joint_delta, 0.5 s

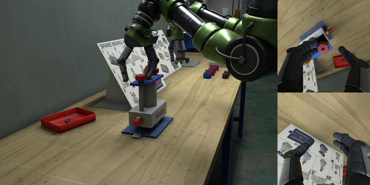R joints -9 18 96 -25 -82 -144, 615 -184 173, 0 0 -100, -86 52 0, 51, tips 0 -35 146, 12 33 147, -12 33 147. L joints -9 2 120 -41 -107 -120, 465 232 191, 0 -1 -100, 35 94 -1, 55, tips 0 49 145, 12 -23 147, -12 -23 147. Torso joints 719. Base. Camera -89 862 365, 64 -72 -26, -75 -66 -3

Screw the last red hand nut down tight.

R500500500500500500501t500500500i500500500m500500500 L503496504507510495457t500471496i500522493m500522492 B500500500
